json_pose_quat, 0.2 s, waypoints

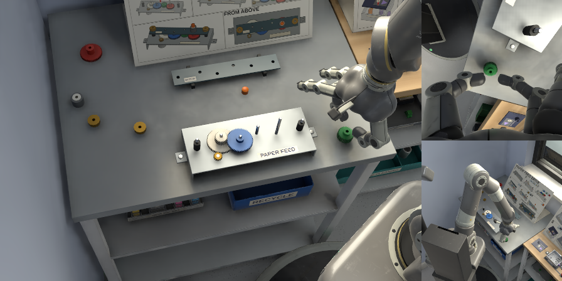R 322 -188 43, 4 -1 -100, 98 -20 5, 23, tips 0 -24 158, 30 124 157, 0 22 160, -30 124 157. Base. Camera 144 446 1004, 32 -37 -87, -71 -70 4
{"arm": {"position": [0.322, -0.188, 0.043], "rotation": [0.018, 0.775, 0.631, 0.014], "gripper": 0.023, "thumb": [0.000, -0.024, 0.158], "index": [0.030, 0.124, 0.157], "middle": [0.000, 0.022, 0.160], "ring": [-0.030, 0.124, 0.157]}, "base": [0.000, 0.000, 0.000]}

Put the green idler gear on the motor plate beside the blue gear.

{"arm": {"position": [0.322, -0.188, 0.038], "thumb": [0.000, -0.025, 0.158], "ring": [-0.030, 0.124, 0.158]}}
